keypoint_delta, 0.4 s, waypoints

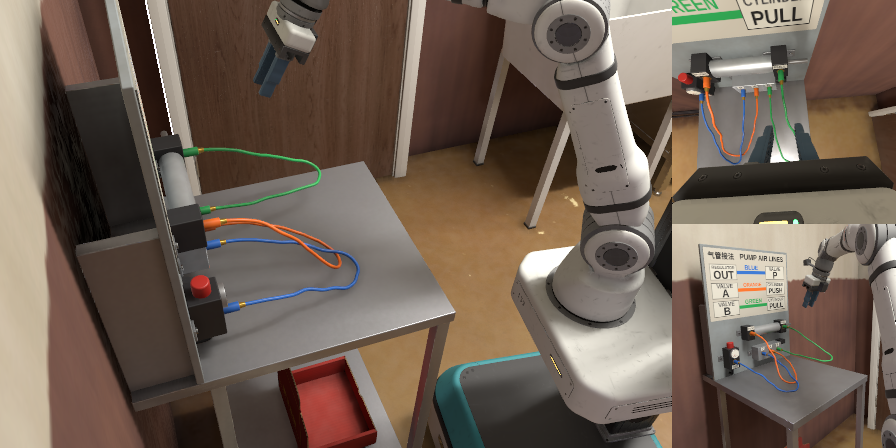R -113 554 920, -44 88 -15, -33 -1 95, 30. Camera 840, 1 69 72, 100 -1 0

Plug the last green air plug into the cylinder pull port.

done
